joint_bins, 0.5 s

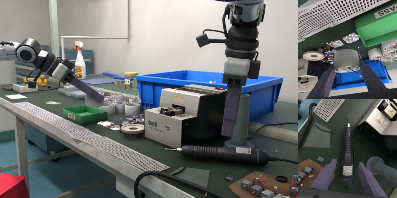R joints 87 33 -94 65 -85 75 -87, 604 -210 99, 8 15 -98, 87 47 14, 59. L joints 10 64 -26 121 39 -42 28, 532 272 109, 75 -28 -60, 34 94 -1, 61. Torso joints 329. Camera 18 -603 292, 64 75 -19, 76 -65 0

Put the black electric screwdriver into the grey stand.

125 116 126 88 122 127 85 117 108 122 152 102 93 121 168 103 128
